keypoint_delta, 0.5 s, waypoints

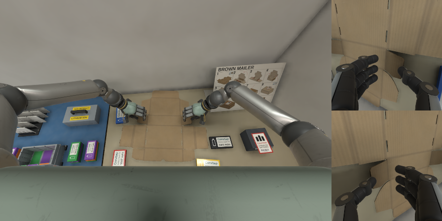R 142 743 378, -46 89 1, -89 -46 1, 38, tips 0 -31 146, 23 26 147, 0 26 147, -23 26 147. L -157 744 383, 46 89 -1, -89 46 3, 40, tips 0 32 146, 23 -25 147, 0 -25 147, -23 -25 147. Base. Head 0 60. Camera 813, 0 87 50, 100 0 0

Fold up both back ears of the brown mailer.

R480484501488494499508503498t500511497i500500500m500500500r500500500 L519484500516493499490505500t500486497i500500500m500500500r500500500 B500500500
